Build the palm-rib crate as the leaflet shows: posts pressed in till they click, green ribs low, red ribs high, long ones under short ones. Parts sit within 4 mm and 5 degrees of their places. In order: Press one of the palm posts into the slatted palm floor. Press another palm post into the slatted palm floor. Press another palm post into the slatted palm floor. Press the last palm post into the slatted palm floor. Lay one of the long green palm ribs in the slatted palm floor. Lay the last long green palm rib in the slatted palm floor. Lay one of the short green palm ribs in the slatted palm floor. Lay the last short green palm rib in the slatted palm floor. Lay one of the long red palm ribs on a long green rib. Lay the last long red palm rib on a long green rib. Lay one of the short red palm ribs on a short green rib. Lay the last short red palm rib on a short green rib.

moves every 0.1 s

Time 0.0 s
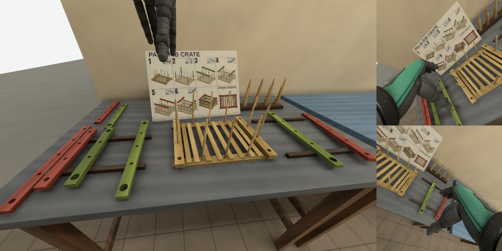C533 R597506299500600500498500600096t515488623i521606624m504606625r487607622l472604602e625513217 L489504322500600499502499400096t515512623i521394624m504394625r487393622l472396602e419490264 E499512

hold
R500497499 L500497499
R500491498501500500500e500490495 L500490498e502501506
R500483497e499480491 L500482497501500500500e503499508
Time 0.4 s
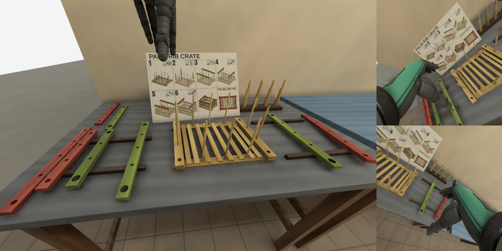C533 R597506299500600500498500600096t515488623i521606624m504606625r487607622l472604602e625513217 L489504322500600499502499400096t515512623i521394624m504394625r487393622l472396602e419492265 E499512

R500476496e499471489 L500476496e504493506
R500475497e498466489 L499475497e506489504
R500472499e497462488 L500472499e507485501
R500475500500500500500e497465489 L500475500500500500500e507484500
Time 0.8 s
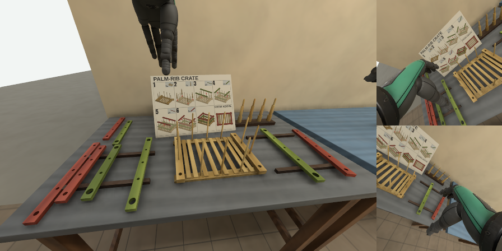C529 R597508306500600501498499600096t515488623i521606624m504606625r487607622l472604602e623513220 L489506329500600500502500400096t515512623i521394624m504394625r487393622l472396602e422502275 E499512

R500477500e498469491 L500478500e505485499
R500479500e499471492 L500479500e504485498
R500479500e499470492 L500479500e504483497
R500478500e498469491 L500478500e505483497
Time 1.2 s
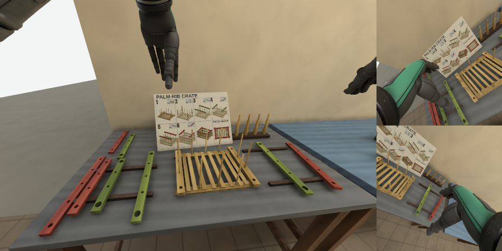C525 R596512312500600501498499600096t515488623i521606624m504606625r487607622l472604602e622513223 L488510335500600500503500400096t515512623i521394624m504394625r487393622l472396602e424508280 E499512

R500479500e498470492 L500479501e505484497
R500480501e498472493 L500481501e505485497
R500482501e498473494 L500482501e504486498
R500482501e498474495 L500482501e505487498
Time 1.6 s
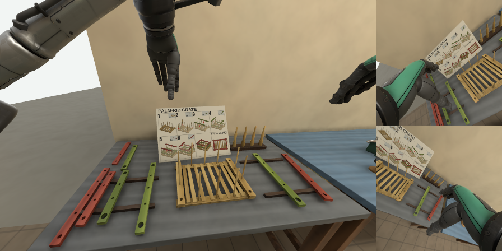C522 R596515318500600501498499600096t515488623i521606624m504606625r487607622l472604602e621512225 L488513341500600500503500400096t515512623i521394624m504394625r487393622l472396602e426513285 E499512

R500482501e499475496 L500483501e505487498
R499482501e498474496 L500483501e506488499
R500483502500500500500e498475496 L500484502499500500500e507490500
R500489502e500479497 L499489502e506494501
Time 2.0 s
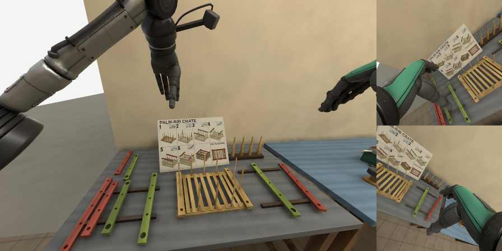C520 R596518323500600501498499600096t515488623i521606624m504606625r487607622l472604602e620510228 L488516346500600500502500400096t515512623i521394624m504394625r487393622l472396602e428517289 E499512

R500495502e501488499 L500496502e505501502
R500500501499500500500 Le504506503
L500502501
hold
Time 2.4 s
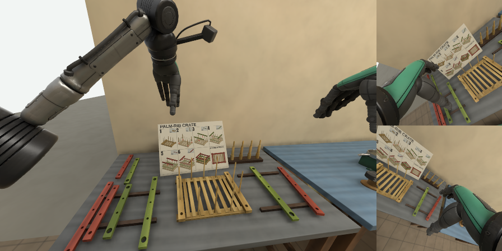C519 R596521326500600500498500600096t515488623i521606624m504606625r487607622l472604602e620510229 L488519348500600499502499400096t515512623i521394624m504394625r487393622l472396602e430522291 E499512

hold
hold
B502496504
B506486514
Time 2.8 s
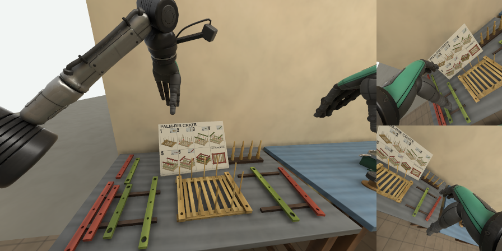C519 R596521326500600500498500600096t515488623i521606624m504606625r487607622l472604602e621510230 L488519348500600499503499400096t515512623i521394624m504394625r487393622l472396602e430522292 E499512

R501500501 B512473527
B517461538
B522451547
B525445553
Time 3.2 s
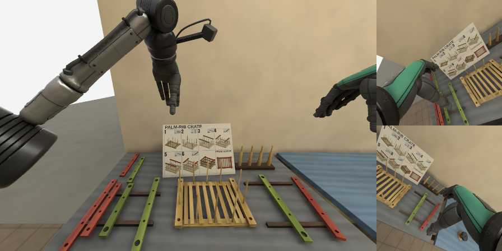C519 R596521326500600500498500600096t515488623i521606624m504606625r487607622l472604602e621510230 L488519348500600499503499400096t515512623i521394624m504394625r487393622l472396602e430522291 E499512

B526443556
B526445556
B525448553
B521455546
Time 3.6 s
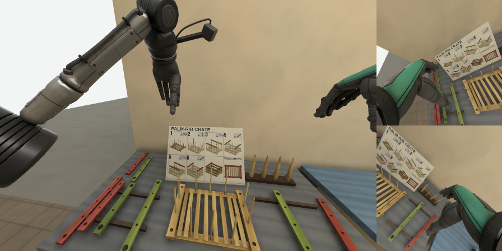C519 R596521325500600500498500600096t515488623i521606624m504606625r487607622l472604602e618510226 L488519348500600499503499400096t515512623i521394624m504394625r487393622l472396602e428522291 E499512

B516464536
B511476524
B505488512
hold
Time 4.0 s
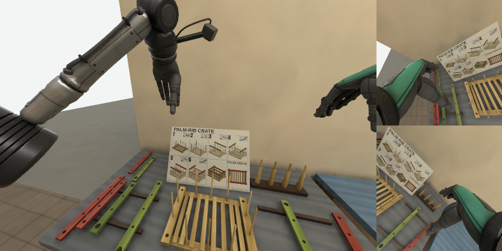C519 R596521325499600500498500600096t515488623i521606624m504606625r487607622l472604602e619510229 L488519348500600499502499400096t515512623i521394624m504394625r487393622l472396602e429522291 E499512

hold
hold
hold
hold
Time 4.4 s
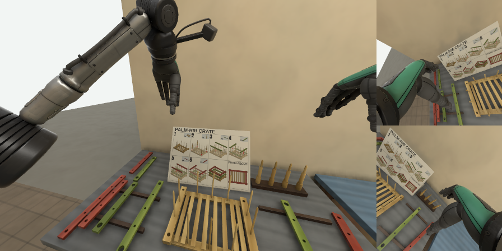C519 R596521326500600500498500600096t515488623i521606624m504606625r487607622l472604602e621510230 L488519348500600499503499400096t515512623i521394624m504394625r487393622l472396602e430522291 E499512

E498505
E490526
E478558
E466588
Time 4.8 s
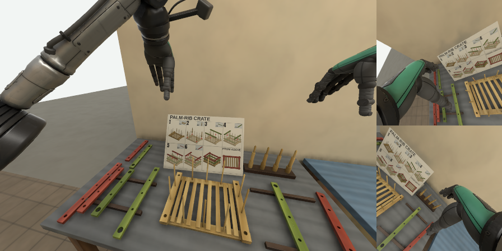C527 R591518331500600500493500600096t515488623i521606624m504606625r487607622l472604602e620507236 L482516348500600499508499400096t515512623i521394624m504394625r487393622l472396602e427519288 E496520

E459604
E461600
E471575
hold
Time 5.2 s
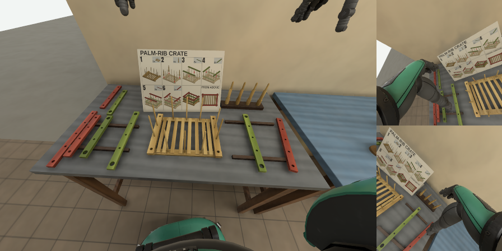C549 R574510347500600500478500598096t515488623i521606624m504606625r487607622l472604602e617499257 L464508348500600499522499403096t515512623i521394624m504394625r487393622l472396602e418511280 E487542

hold
hold
hold
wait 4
Ri501500500r500492501l500499501
